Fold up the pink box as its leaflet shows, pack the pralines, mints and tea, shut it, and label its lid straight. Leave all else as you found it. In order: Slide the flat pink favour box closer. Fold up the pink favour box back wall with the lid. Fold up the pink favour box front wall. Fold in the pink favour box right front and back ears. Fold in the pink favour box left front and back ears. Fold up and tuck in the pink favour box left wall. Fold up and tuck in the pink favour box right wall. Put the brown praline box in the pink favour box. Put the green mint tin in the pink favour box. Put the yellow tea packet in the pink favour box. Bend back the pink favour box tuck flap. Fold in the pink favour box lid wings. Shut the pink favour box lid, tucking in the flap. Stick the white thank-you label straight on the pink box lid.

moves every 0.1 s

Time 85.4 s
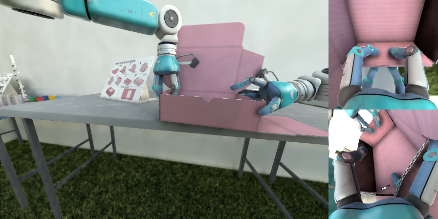C514 R553514327405527517526596497071t500452623i594500609m500536622r406500609e625506250 L501509340501600500552500414020t500522620i520500620m500488621r488500618e435453309 E510514

Ri496500503m500515500 L500502500t500493498i487500495m500513493r508500497
Rm500516500 L500506500t500485493i476500487m500523483r519500488
L500507499t500483491i474500485m500526481r522500485
L501506498t500486492i477500485m500524481r519500487
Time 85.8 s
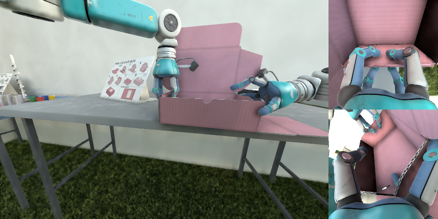C514 R553514327405527517527596497072t500452623i593500610m500537622r407500610e625506250 L500512340500600500552500415012t500516619i516500619m500491620r491500618e434454309 E510514

Rm500508500r502500502 L502502498t500485491i473500482m500528477r523500483
Ri496500502m500511499r503500502 L502499499t500482489i470500478m500530473r526500479
Rm500515499r504500502 L502498499t500481487i469500475m500531470r527500476
Ri496500502r505500503
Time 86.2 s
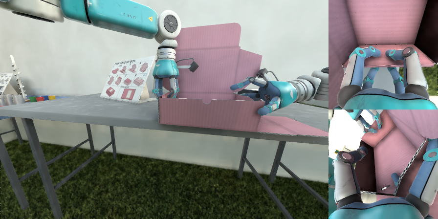C514 R553514327405527517527596497071t500452623i590500612m500536622r408500611e625506250 L500512340500600500552500414011t500516619i516500619m500491620r491500618e434455309 E510514

Rm500517500 L502497499
Rm500518500
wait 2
L501500500t500486491i474500482m500526478r522500483
L500503500t500492496i482500489m500519486r515500490
